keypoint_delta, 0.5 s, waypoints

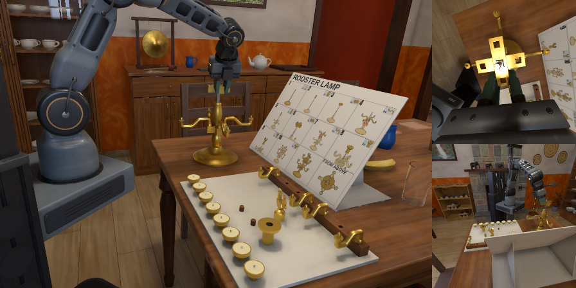R 25 178 1033, -9 92 38, 97 -1 25, 21. Base. Camera 1211, 1 35 94, 100 -4 0

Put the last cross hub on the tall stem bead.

R501536499518499507478499497 B500500500
